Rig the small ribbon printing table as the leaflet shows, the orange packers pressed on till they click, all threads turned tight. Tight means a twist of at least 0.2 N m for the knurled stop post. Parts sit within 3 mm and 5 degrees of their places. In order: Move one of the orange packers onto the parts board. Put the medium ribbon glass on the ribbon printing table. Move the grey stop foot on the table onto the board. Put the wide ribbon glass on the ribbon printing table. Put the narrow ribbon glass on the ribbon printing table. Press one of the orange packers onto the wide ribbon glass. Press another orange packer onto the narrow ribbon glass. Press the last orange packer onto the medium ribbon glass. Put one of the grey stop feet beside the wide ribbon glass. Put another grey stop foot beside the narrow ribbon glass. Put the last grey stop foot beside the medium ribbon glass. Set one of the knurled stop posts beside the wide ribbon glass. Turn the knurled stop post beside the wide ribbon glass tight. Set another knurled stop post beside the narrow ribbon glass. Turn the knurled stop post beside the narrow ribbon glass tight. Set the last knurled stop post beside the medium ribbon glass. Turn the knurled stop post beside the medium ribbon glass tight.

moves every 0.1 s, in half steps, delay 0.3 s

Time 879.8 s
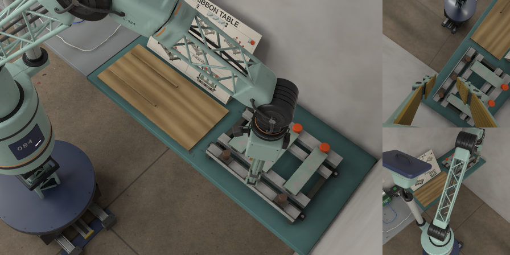C559 R557782391501600499524500597070e456643424

hold
hold
hold
hold
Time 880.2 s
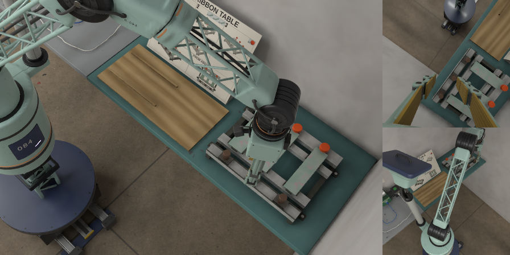C559 R557782391500600500524500597070e457644424

hold
hold
hold
hold
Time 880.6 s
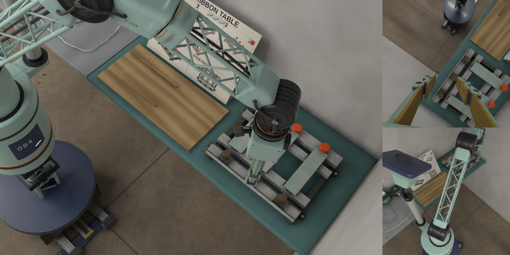C559 R557782391499600500524500597070e457644424

hold
hold
hold
hold
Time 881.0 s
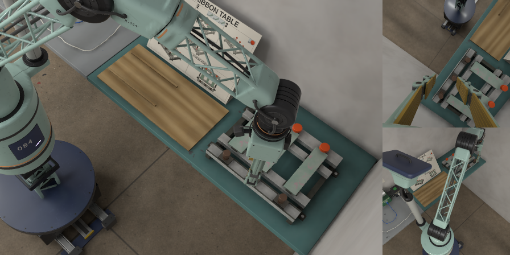C559 R557782391499600500524500597070e457644424

done
